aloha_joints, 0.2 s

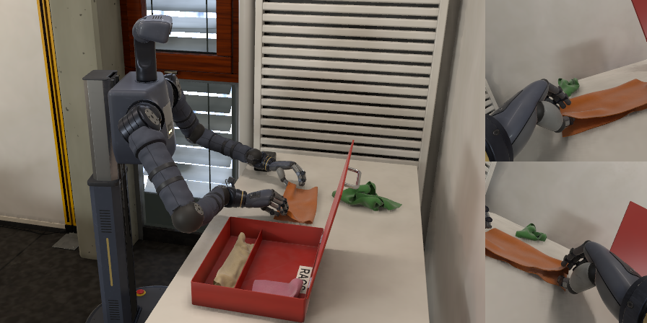R joints 38 37 -88 113 -42 -75 110, 519 -83 831, 68 16 -72, 73 -13 67, 20, tips 15 29 124, 21 64 125, 4 64 125, -13 65 121, -27 66 110. L joints 14 40 -38 98 -4 -6 68, 582 144 828, 49 -54 -68, -77 9 -63, 20, tips 15 -29 124, 21 -64 125, 4 -64 125, -12 -65 122, -28 -67 109. Torso joints 681. Base. Camera 482 -1881 1747, -5 92 -38, 100 6 0
[0.246, 0.705, -0.663, 1.707, -0.077, -0.109, 1.180, 0.21, 0.015, -0.029, 0.124, 0.021, -0.064, 0.125, 0.004, -0.064, 0.125, -0.012, -0.065, 0.122, -0.028, -0.067, 0.109, 0.671, 0.654, -1.535, 1.969, -0.733, -1.310, 1.925, 0.21, 0.015, 0.029, 0.124, 0.021, 0.064, 0.125, 0.004, 0.064, 0.125, -0.013, 0.065, 0.121, -0.027, 0.066, 0.110, 0.681, 0.000, 0.000, 0.000]

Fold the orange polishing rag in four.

[0.238, 0.706, -0.658, 1.714, -0.079, -0.111, 1.178, 0.21, 0.015, -0.029, 0.124, 0.021, -0.064, 0.125, 0.004, -0.065, 0.125, -0.012, -0.065, 0.122, -0.028, -0.067, 0.110, 0.667, 0.655, -1.536, 1.975, -0.737, -1.314, 1.924, 0.21, 0.015, 0.029, 0.124, 0.021, 0.064, 0.125, 0.004, 0.064, 0.125, -0.013, 0.065, 0.121, -0.028, 0.066, 0.109, 0.681, 0.000, 0.000, 0.000]
